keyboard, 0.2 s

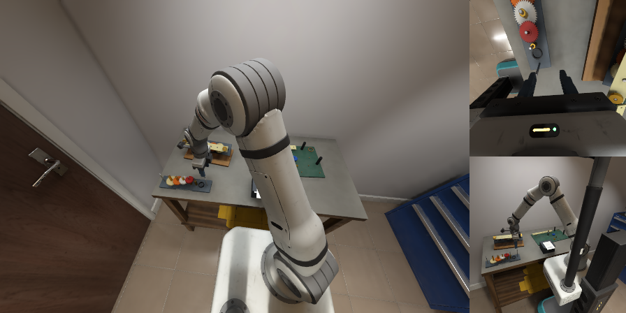R -144 625 429, -1 100 -1, 19 1 98, 48. Base. Head 8 51. Camera 746, 0 77 63, 100 0 0

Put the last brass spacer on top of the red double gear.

> d47 f2 w9 e3
